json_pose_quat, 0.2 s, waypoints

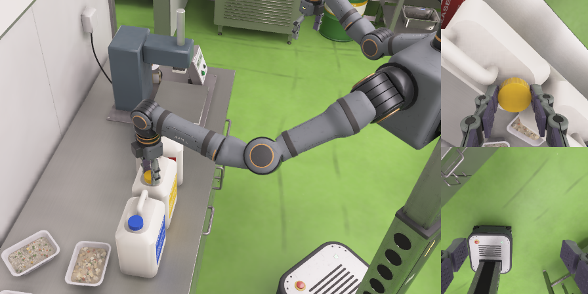R 642 -216 344, 0 0 -100, 0 -100 0, 106. L 468 608 235, -1 -1 -100, -100 8 1, 39. Camera -345 1098 1269, 53 -49 -70, -63 -77 6
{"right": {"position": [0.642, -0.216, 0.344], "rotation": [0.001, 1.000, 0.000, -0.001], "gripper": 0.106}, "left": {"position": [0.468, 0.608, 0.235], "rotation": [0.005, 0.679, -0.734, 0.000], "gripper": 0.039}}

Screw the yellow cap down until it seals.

{"left": {"position": [0.469, 0.607, 0.236], "rotation": [0.004, 0.674, -0.738, 0.000], "gripper": 0.050}}
